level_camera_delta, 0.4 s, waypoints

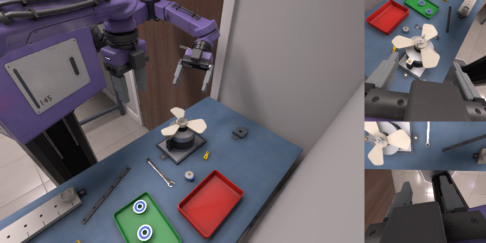R -126 277 415, 0 100 0, -56 0 -83, 53. L 31 346 557, -30 60 -74, -93 0 38, 94. Base. Camera 544, 1 68 73, 100 -1 0

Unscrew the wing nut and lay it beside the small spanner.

R535510511500626500485 L500500500 B500500500
